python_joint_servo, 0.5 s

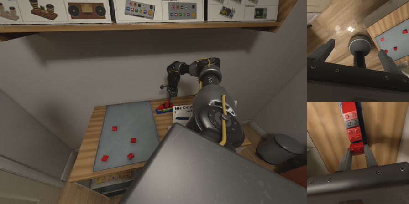R joints 99 81 -119 72 -72 7 33, 373 -707 118, 0 0 -100, 76 -65 0, 30. L joints 137 6 -134 67 -79 56 138, 586 186 483, 0 0 -100, 0 -100 0, 110. Torso joints 807. Base. Head -54 41. Camera 100 -69 690, 44 -61 -66, -81 -58 0
right.servo_j([1.734, 1.406, -2.071, 1.262, -1.255, 0.129, 0.576])
right.gripper.move(0.030)
left.servo_j([2.385, 0.100, -2.332, 1.167, -1.386, 0.981, 2.401])
left.gripper.move(0.110)
torso.move(0.807)
base.move(0.000, 0.000, 0.000)
head.move(-0.950, 0.721)

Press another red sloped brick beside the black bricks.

right.servo_j([1.691, 1.394, -2.078, 1.251, -1.207, 0.144, 0.584])
right.gripper.move(0.000)
left.servo_j([2.385, 0.099, -2.334, 1.165, -1.386, 0.982, 2.401])
head.move(-0.948, 0.721)
